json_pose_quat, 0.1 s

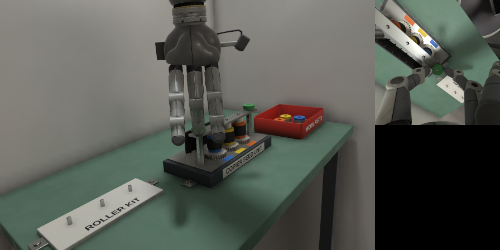R 601 8 121, 0 0 -100, -80 61 0, 33, tips 0 -29 176, 30 124 157, 0 27 178, -30 125 157. Camera 180 319 276, 79 -54 -30, -58 -81 -9
{"arm": {"position": [0.601, 0.008, 0.121], "rotation": [0.000, 0.444, -0.896, 0.001], "gripper": 0.033, "thumb": [0.000, -0.029, 0.176], "index": [0.030, 0.124, 0.157], "middle": [0.000, 0.027, 0.178], "ring": [-0.030, 0.125, 0.157]}}

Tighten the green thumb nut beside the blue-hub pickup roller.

{"arm": {"position": [0.601, 0.009, 0.122], "rotation": [0.000, 0.452, -0.892, 0.001], "thumb": [0.000, -0.030, 0.176]}}
